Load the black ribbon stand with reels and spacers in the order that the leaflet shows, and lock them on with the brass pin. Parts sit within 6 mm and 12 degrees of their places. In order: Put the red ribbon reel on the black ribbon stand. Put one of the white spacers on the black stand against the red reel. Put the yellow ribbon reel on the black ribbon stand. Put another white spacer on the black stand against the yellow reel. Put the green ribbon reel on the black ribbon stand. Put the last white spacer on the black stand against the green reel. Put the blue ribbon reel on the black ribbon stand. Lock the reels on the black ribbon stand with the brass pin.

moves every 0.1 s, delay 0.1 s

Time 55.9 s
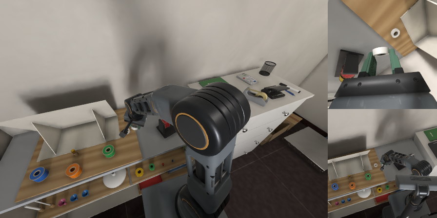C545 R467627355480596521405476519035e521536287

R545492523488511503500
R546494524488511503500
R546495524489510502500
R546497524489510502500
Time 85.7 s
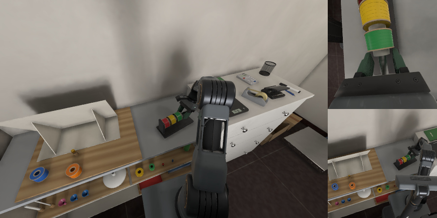C545 R530644386456585470444500583048e541557328

R501483501
R499479500500499500500
R492477495502497500500
R483478490504496499500
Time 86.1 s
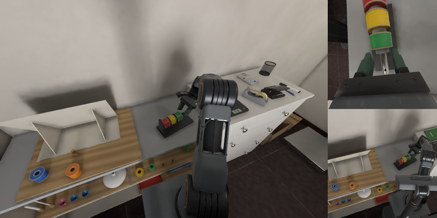C545 R530637386457585470443499582048e541555326

R472481483506495499500
R465486477507493499500
R460490473508491499500
R456493471509491499528
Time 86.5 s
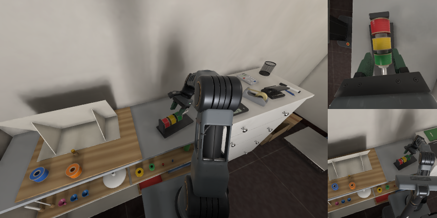C545 R517629377461589475435493576048e535547316

R455494470510490499500
R455494471510490499500
R455496472510490498500
R455497472510489498500
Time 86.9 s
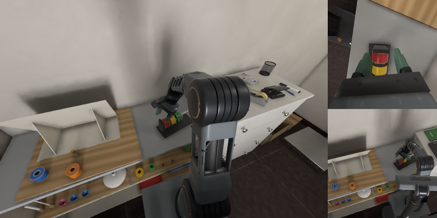C545 R497627364466592483425483564059e529539301

R454498472511489499500
R454500473511489499500
R453501474511489499500
R453502475511489499500
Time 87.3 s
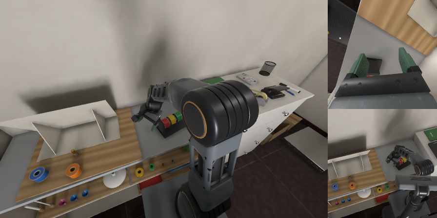C545 R477626352470595494415476547076e525536290

R453502474511488499500
R452503475511488498500
R452504475512488498500
R451505476512488499500
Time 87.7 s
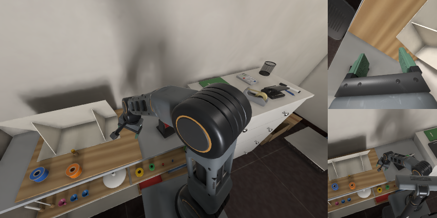C545 R456627341473596505407473526076e521536286

R451505476512488499500
R451506476512488499500
R451507476512488499500
R451508476512488499500
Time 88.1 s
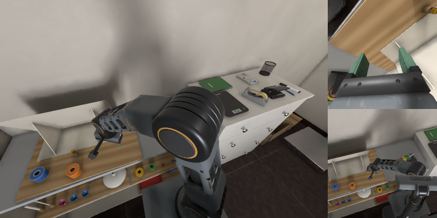C545 R435630329473595518404472503076e513537285

R451508477512488498500
R452508477512488498500
R451509476512488499500
R451509475512488499500
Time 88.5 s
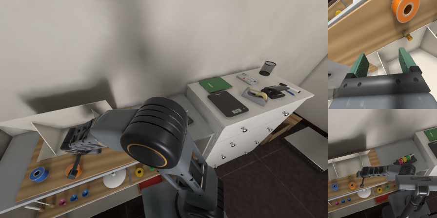C545 R414633318471591530405476481076e500542283

R451509475513488498500
R451509475513488498500
R451509475513487499500
R452510475513487499500
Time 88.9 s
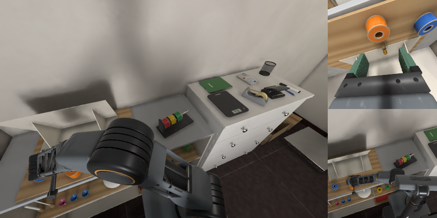C545 R393637307467585541410484460076e485551278

R453510476512488499500
R455510477511489499500
R461509481510490499500
R469507485508492499500
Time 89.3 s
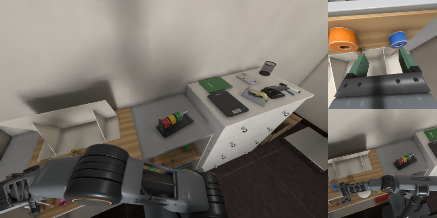C545 R374641295461578548418494442076e472564272

R478505490506495500500
R486504495504497500500
R493502498502498500500
R497501499
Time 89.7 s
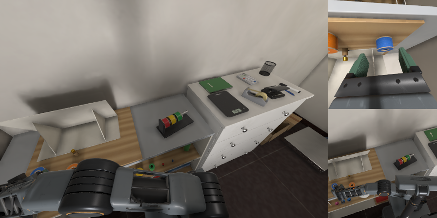C545 R365643291458575551423500436076e465574269

R499500500
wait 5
R500500500
hold
hold
R498502502
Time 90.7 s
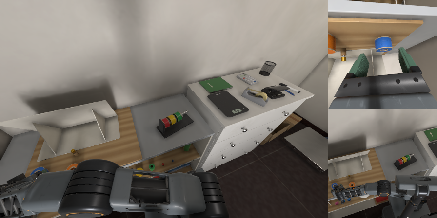C545 R365644291457574551423500436076e465574269

R495505505
R491511509
R489514512
R488517514
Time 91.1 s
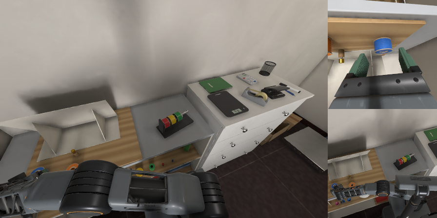C545 R362646293457575551423500436076e463578270

R489517513
R491514510
R494509507501500500477
R496506504
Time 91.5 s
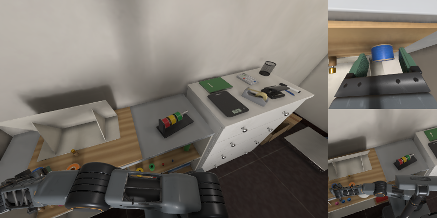C545 R358653298458575551423500436076e459587272

R498504502
hold
hold
R500500500
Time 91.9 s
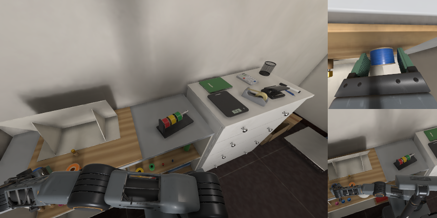C545 R357655300458574552423501436064e458590272

hold
hold
R500500500500500500495
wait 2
R501497501
R503494501499500500500
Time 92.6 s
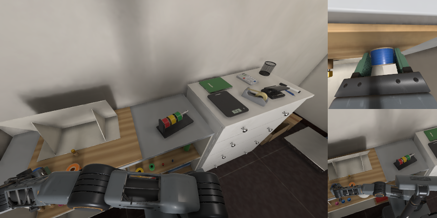C545 R356655300458574552423501436056e458591273

R509489504
R516485507498501501500
R525481511497503501500
R533479515495505500500
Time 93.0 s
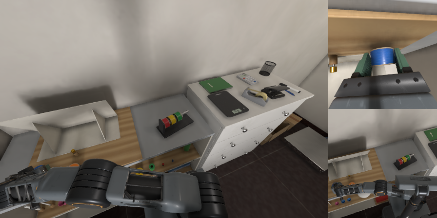C545 R362650302457575551422498437056e463578274

R540479518494506500500
R545480520493506501500
R548481521491507501500
R548482521490508501500
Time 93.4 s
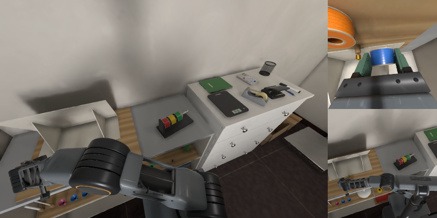C545 R376642309460578548418493443056e472564278

R548483521490509501500
R548484520490509500500
R548484521490510501500
R548485521489510501500
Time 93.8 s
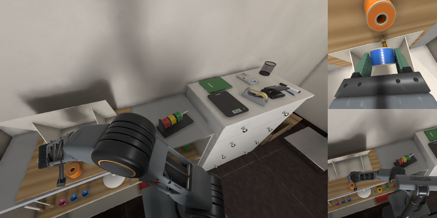C545 R397634318464584540412484455056e487549282

R548487521488510501500
R548487522488510501500
R548488522488510501500
R548489522488510501500
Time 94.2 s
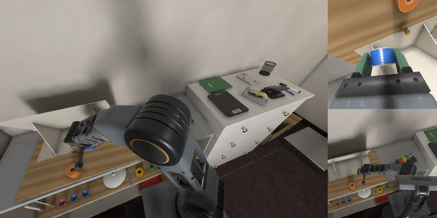C545 R418628327467589531407475472056e503541284

R548490523488511501500
R547491523488511502500
R547493523488510502500
R548493524487510501500
